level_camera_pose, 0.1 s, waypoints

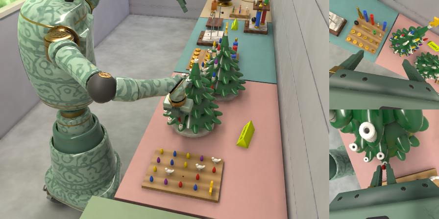R 59 780 1005, 10 95 30, 94 0 -33, 12. L 100 497 1592, 50 87 -1, 0 -1 -100, 110. Base. Camera 901, 0 59 81, 100 1 0
R515695501510595530594500467012 L525624648550587499500499400110 B500500500

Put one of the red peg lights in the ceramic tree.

R516698502510595530594500467009
